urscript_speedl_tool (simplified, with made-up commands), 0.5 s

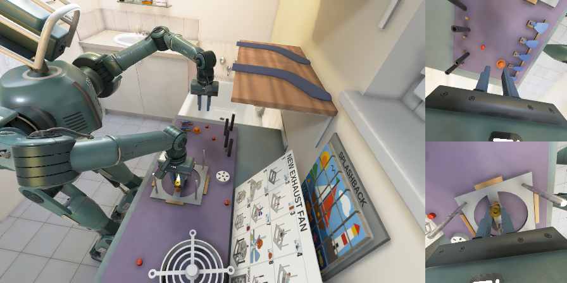R -81 604 454, 1 100 1, -98 1 21, 21. L -3 486 769, 0 100 1, -100 0 5, 26. Base. Camera 675, 5 66 75, 100 -7 0

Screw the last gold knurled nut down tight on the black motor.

right: speedl(in_tool([0.001, 0.000, 0.000, 0.00, 0.00, 0.28]), a=5)
right: rq_move(181)
left: speedl(in_tool([0.000, 0.000, 0.000, 0.00, 0.00, 0.00]), a=5)
left: rq_move(195)
set_base([0.000, 0.000, 0.000])
